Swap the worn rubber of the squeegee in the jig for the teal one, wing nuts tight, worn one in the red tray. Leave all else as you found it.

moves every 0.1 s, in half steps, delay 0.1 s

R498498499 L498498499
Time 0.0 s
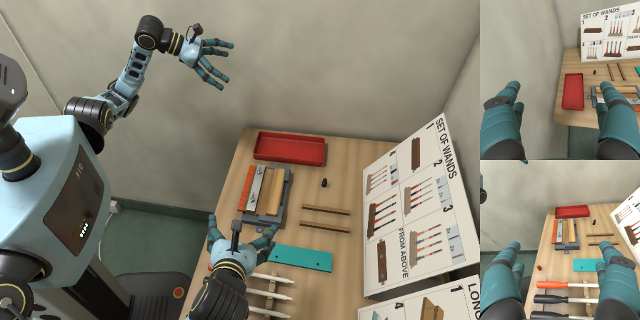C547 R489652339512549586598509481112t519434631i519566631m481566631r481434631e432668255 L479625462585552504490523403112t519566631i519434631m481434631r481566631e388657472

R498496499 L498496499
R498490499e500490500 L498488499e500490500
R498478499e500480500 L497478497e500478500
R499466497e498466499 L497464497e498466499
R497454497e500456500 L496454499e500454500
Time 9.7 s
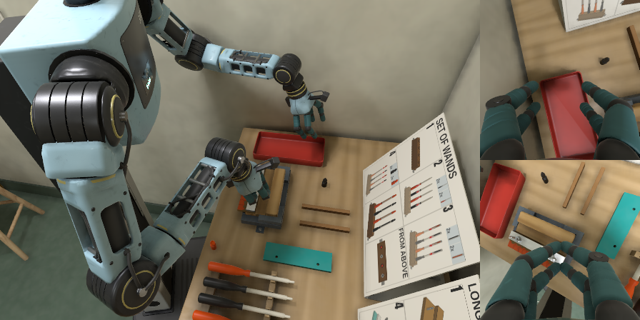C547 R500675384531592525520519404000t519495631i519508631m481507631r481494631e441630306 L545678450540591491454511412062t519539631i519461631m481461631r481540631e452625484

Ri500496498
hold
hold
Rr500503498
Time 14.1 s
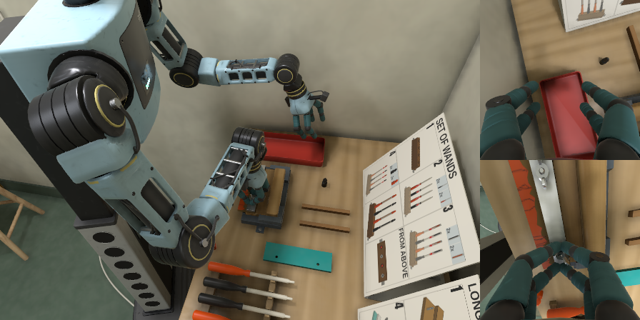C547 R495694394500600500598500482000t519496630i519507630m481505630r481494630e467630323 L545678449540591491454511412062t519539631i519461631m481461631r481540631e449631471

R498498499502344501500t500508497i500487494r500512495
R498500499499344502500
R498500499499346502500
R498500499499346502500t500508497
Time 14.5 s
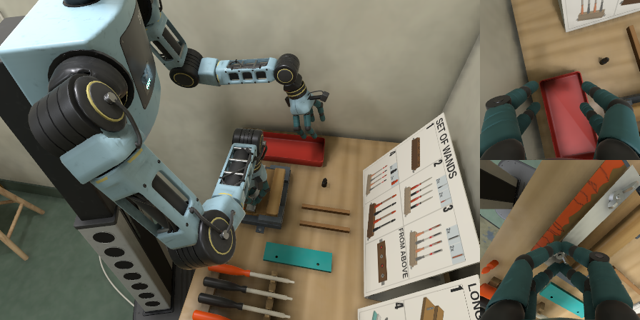C547 R495694394500600500582500557000t519496630i519507630m481505630r481494630e475625321 L545678449540591491454511412062t519539631i519461631m481461631r481540631e449631471

R499500497499346502500i500486494e552460499
R499498497500346500500
R501498496500346500500t500508496
R503500497499346502500
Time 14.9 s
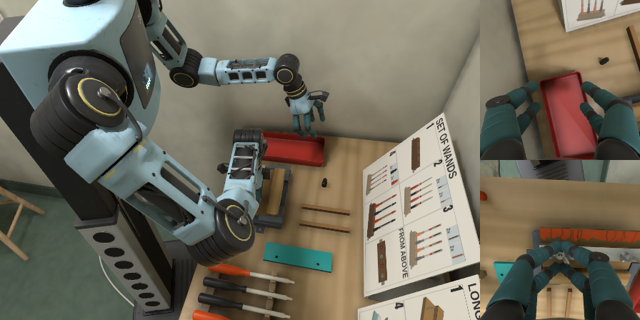C547 R495694394501600500495500600000t519497631i519508631m481505630r481494630e485618321 L545678449540591491454511412062t519539631i519461631m481461631r481540631e449631471

R507500499499346502500
R508500501499346502500
R509498506500346500500
R505498509500350500500
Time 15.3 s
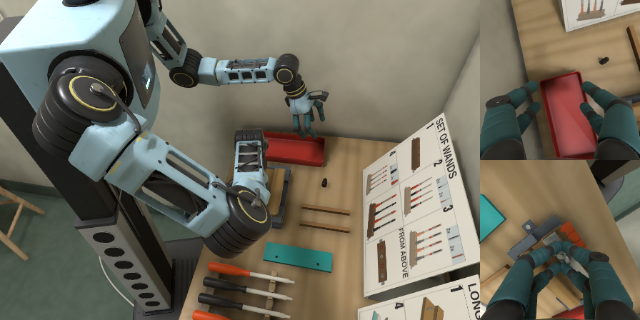C547 R496694394500600500419500559000t519497630i519508631m481506630r481494630e491611323 L545677449540591491454511412062t519539631i519461631m481461631r481540631e449631471

R503498510500378500500e532466523
R501496509500422500500
R498486506500502500500
R496476500500574500500
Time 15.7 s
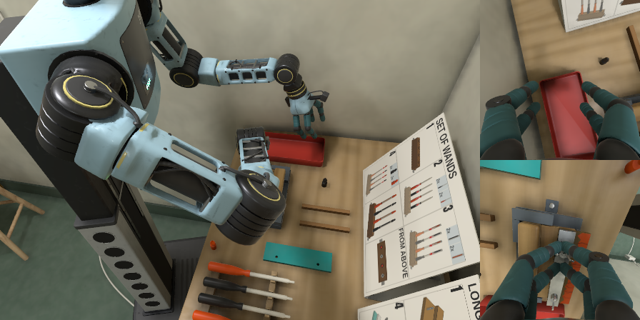C547 R496693395500600500400500498000t519497630i519508631m481506630r481494630e495607325 L545678449540591491454511412062t519539631i519461631m481461631r481540631e449631471

R493472497500626500500
R493476495500648500500t500502499i500495498m500497499r500503499
R494486493500654500500t500501499m500498499
R493494495500654500500i500496498
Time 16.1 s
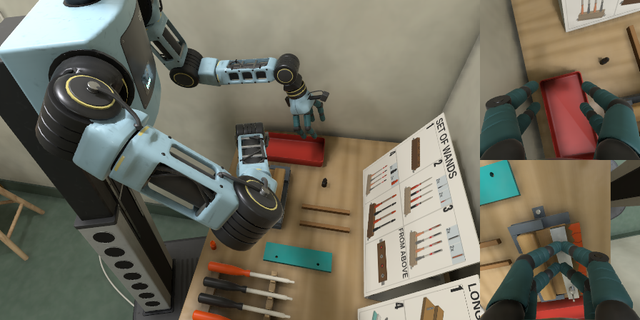C547 R496689395500600500421500562000t519496631i519508631m481506630r481494631e491612322 L545678449540591491454511412062t519539631i519461631m481461631r481540631e448631471

R494500493500654500500r500503498
R493500495500654500500e461536489
R493500495501652498500e460534493
R496500499501652498500e458534496
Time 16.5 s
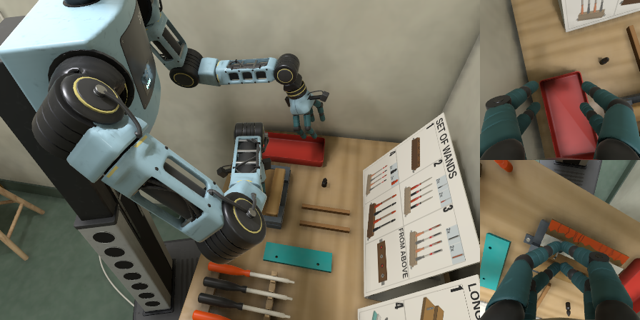C547 R495689394499600500499500600000t519495631i519508631m481507630r481493630e484618320 L545678449540591491454511412062t519539631i519461631m481461631r481540631e449631471

R498500499501652498500
R498500499500654500500t500502499
R496500499500654500500i500496498
R499502497498642499500
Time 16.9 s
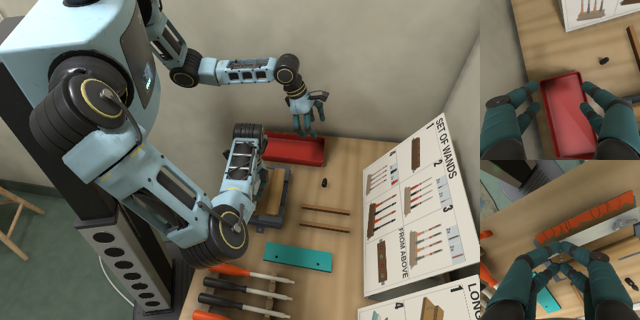C547 R495689394499600500577500564000t519495631i519508631m481507630r481493630e476624320 L545678449540591491454511412062t519539631i519461631m481461631r481540631e449631471

R498516499498586499500
R498530499499524497500
R498530499501488498500
hold
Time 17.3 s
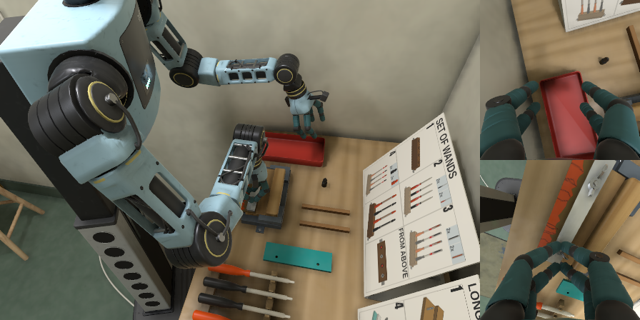C547 R495692394500600499597501523000t519495630i519508631m481507630r481493630e472627322 L545678449540591491454511412062t519539631i519461631m481461631r481540631e449631471

hold
Rt500503499i500494498m500495498r500506498
Rt500506497i500491496m500492496r500509496
Rt500503499i500494498m500496498r500505498
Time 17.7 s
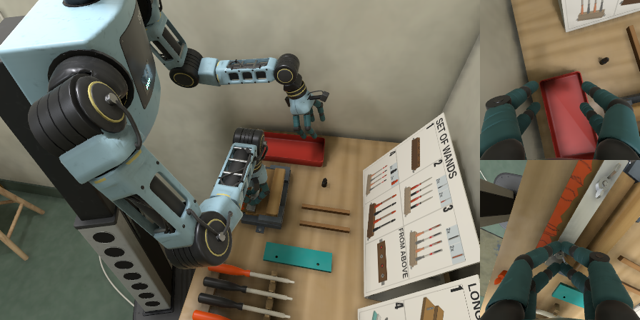C547 R495693394500600500596500528000t519495630i519508631m481506630r481494630e472627322 L545678449540591491454511412062t519539631i519461631m481461631r481540631e449631471

R498500499500474500500e516490498
R498500499500426500500t500504499
R498500499500382500500m500495499r500505498
R498500499500356500500i500493497m500494498r500506498
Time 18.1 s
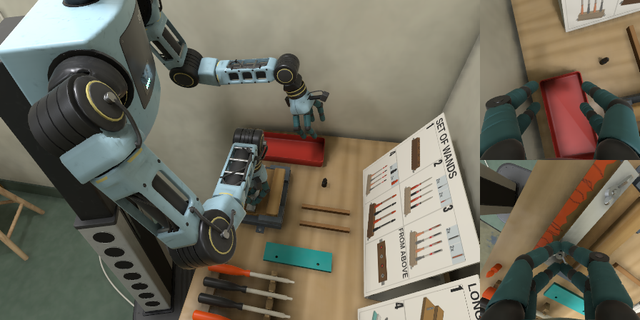C547 R495693394500600500582500558000t519496631i519508631m481506630r481494630e476625321 L545678449540591491454511412062t519539631i519461631m481461631r481540631e449631471

R498500499500348500500t499505498i500491496m500493497r500507497
R498500499500346500500t499506498i500489496m500492497r500509497
R499500497500346500500t500507497i500488495m500491496r500510496e551460503
R501500496500346500500t500508496i500487494m500489495r500511495
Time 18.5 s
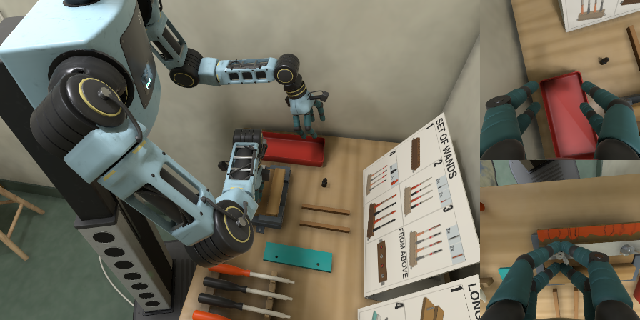C547 R495693394500600500507500600000t519496631i519508631m481506630r481494631e483619321 L545678449540591491454511412062t519539631i519461631m481461631r481540631e449631471

R506500496499346502500i500486493m500488494r500512494
R507500499497346501500t500508496
R508498501498346499500
R509498506500346500500
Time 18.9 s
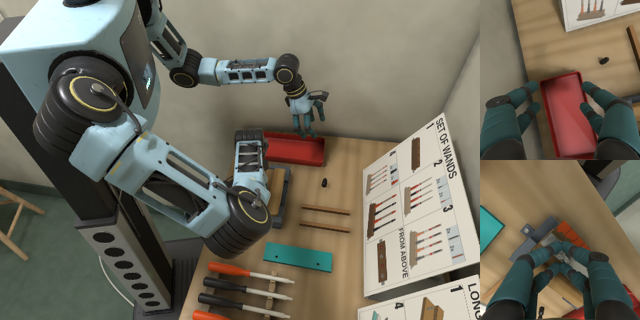C547 R495694394500600500426500568000t519497630i519508631m481506630r481494631e491612322 L545677449540591491454511412062t519539631i519461631m481461631r481540631e449631471

R505498509500356500500
R503498510500374500500
R500492506500436500500
R499480504500522500500e503494499
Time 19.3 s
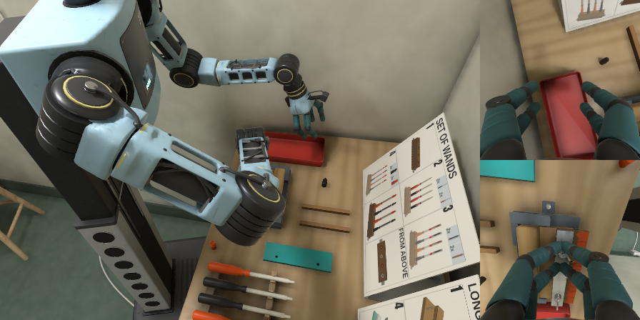C547 R496693395500600500400500506000t519497630i519508631m481506630r481494631e494608325 L545678449540591491454511412062t519539631i519461631m481461631r481540631e449631471

R496474500500596500500e490510487
R493474497500636500500t500503499i500494498m500496499r500504498
R491482494500650500500t500502499i500495498m500497499r500503498
R492490493500654500500t500502499
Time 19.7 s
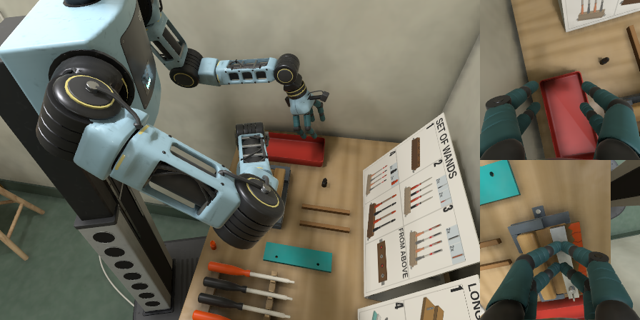C547 R496689395500600500421500561000t519496631i519508631m481506631r481494631e492610322 L545678449540591491454511412062t519539631i519461631m481461631r481540631e448631471

R493496495500654500500i500495498m500497498
R494500493500654500500
R495500496500654500500t500502499
R495500496501654498500i500496498e459534495
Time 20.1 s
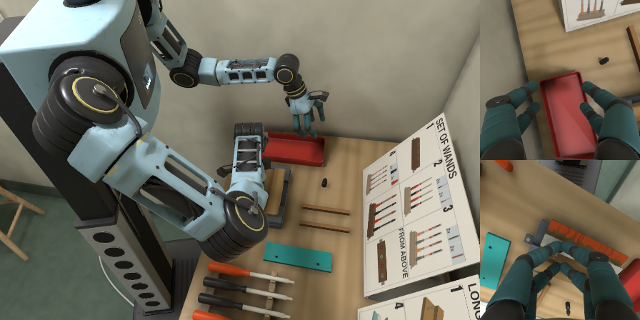C547 R495689394499600500499500600000t519495631i519508631m481507630r481494630e485617320 L545678449540591491454511412062t519539631i519461631m481461631r481540631e449631471

R496500499501654498500
R498500499501652498500r500503499
R498500499500652500500i500496498
R498500499500652500500
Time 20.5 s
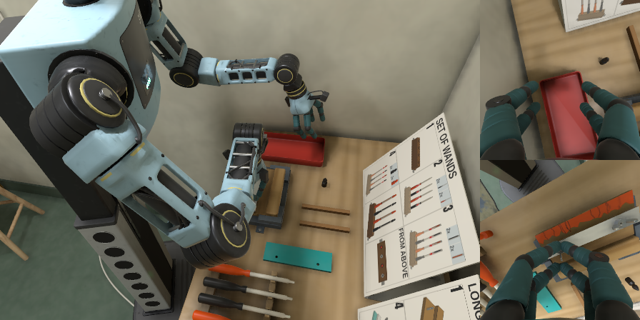C547 R495689394500600500577500564000t519495631i519508631m481507630r481493630e478623320 L545678449540591491454511412062t519539631i519461631m481461631r481540631e449631471

R496508499498618499500
R496526499499552497500
R498532499501476498500
R501524498501410498500e533480498
